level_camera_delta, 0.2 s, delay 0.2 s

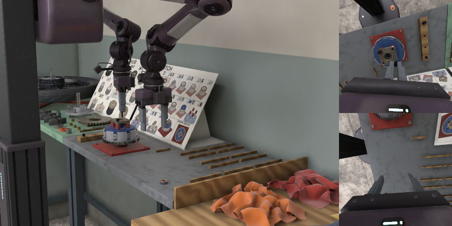R -51 377 1564, 0 100 1, 84 0 55, 66. L -172 365 1785, -1 100 0, -25 0 97, 9. Base. Camera 508, 0 21 98, 100 0 0

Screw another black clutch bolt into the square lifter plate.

R500500500500500500500 L500511500500495499491 B500500500
